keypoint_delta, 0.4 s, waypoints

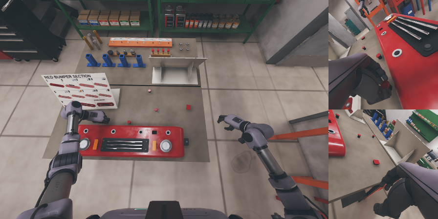R 391 733 175, -1 100 2, -57 -3 82, 40, tips 15 19 124, 23 74 126, 5 75 125, -11 40 66, -27 38 59. L -446 816 215, 2 100 -1, -100 2 -7, 19, tips 15 -30 125, 22 -65 126, 5 -64 126, -11 -41 62, -27 -38 56. Base. Head 0 69. Camera 875, 0 93 36, 100 0 0

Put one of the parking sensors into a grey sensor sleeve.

R500501500498499503503499496t500500500i500500500m500500500r500500500l500500500 L499444499517501502489501500t500494498i500502499m500503499r500500499l500500500 B499500500 E498500
